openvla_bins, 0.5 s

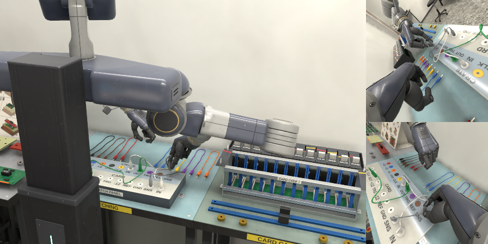R -44 149 1427, -45 88 13, -24 -26 93, 0, tips 10 36 124, 16 56 126, 7 45 62, -10 43 55, -22 42 51. L -149 79 1564, 8 86 50, -86 -20 47, 6, tips 18 -32 106, 18 -62 108, 7 -43 75, -10 -40 66, -21 -39 60. Base. Camera 787, 1 -92 -39

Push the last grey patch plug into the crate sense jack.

128 130 129 128 128 128 0 128 128 128 128 128 128 128 128 128 128 128 128 128 128 128 136 146 136 102 88 126 15 128 128 128 128 128 128 128 128 128 128 128 128 128 128 128 128 128 128
